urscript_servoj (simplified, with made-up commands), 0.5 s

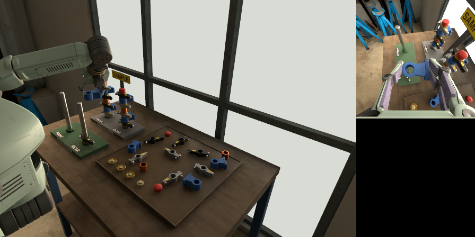R joints -70 120 64 109 92 111 -99, 684 156 1096, 33 55 -77, 86 -50 0, 61. Torso joints 582. Base. Camera 0 -486 1443, 82 32 -47, 37 -93 2
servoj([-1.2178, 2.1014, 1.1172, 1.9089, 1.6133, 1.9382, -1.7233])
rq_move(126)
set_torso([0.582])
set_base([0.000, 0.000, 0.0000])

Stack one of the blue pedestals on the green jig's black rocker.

servoj([-1.2595, 2.0789, 1.1416, 1.8728, 1.6444, 2.0067, -1.7799])
rq_move(146)
set_torso([0.581])
set_base([0.000, 0.000, -0.0001])
